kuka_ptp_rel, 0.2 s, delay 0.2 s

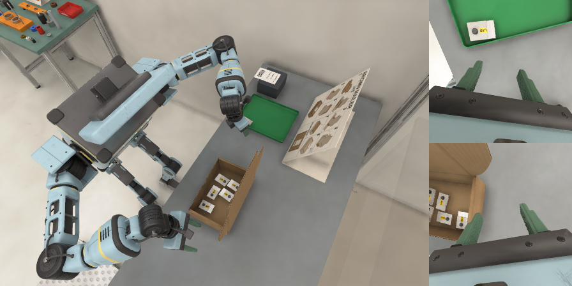R joints 127 45 -78 103 81 -79 32, 604 -181 948, 43 23 -87, 45 -89 -1, 70. L joints 142 57 -101 116 89 -98 124, 487 315 895, 10 23 -97, 92 -40 0, 66. Torso joints 299. Base. Camera 814 -254 1864, -34 39 -86, 82 56 -7

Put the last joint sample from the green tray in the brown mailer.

L: PTP_REL {A1 -0.98, A2 4.03, A3 -0.20, A4 -0.95, A5 -0.98, A6 -0.82, A7 3.11}
